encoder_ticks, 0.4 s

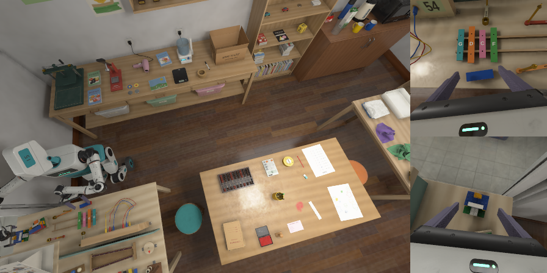R joints 108 57 -104 81 -109 104 108, 512 -519 116, 1 -50 -87, -100 -2 0, 118. L joints 85 12 -81 119 -119 108 104, 418 7 70, 49 4 -87, 9 -100 0, 118. Torso joints 204. Base. Camera 715 1126 1698, -35 8 -93, 29 96 -2
3278,2698,868,2975,808,3227,3276,118,3020,2184,1127,3398,697,3281,3236,118,204,0,0,2048

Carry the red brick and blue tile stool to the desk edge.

3247,2678,864,2862,794,3200,3267,118,3020,2184,1127,3398,697,3282,3237,118,204,0,0,2048
